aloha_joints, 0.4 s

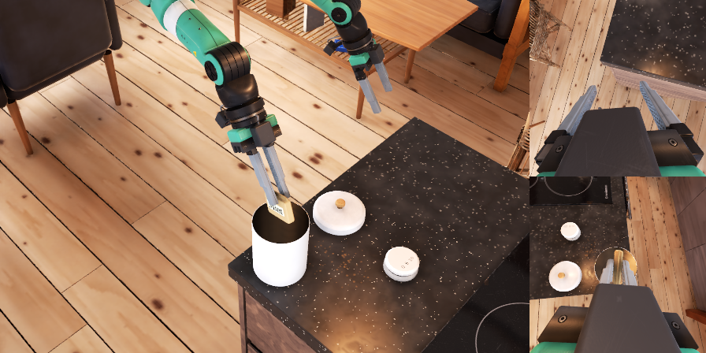R joints 29 -38 123 0 -48 0, 190 -307 199, 52 -29 -80, -48 -88 1, 15. L joints 0 -20 84 0 -35 0, 237 200 64, 48 0 -88, 0 -100 0, 80. Torso joints 632. Base. Camera 483 -981 1013, -30 63 -72, 91 42 0
[0.000, -0.356, 1.465, 0.000, -0.609, 0.000, 1.00, 0.511, -0.658, 2.141, -0.003, -0.841, -0.008, 0.18, 0.632, 0.000, 0.000, 0.000]

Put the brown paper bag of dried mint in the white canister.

[0.000, -0.356, 1.465, 0.000, -0.609, 0.000, 1.00, 0.509, -0.442, 1.809, -0.004, -0.927, -0.006, 0.11, 0.632, 0.000, 0.000, 0.000]
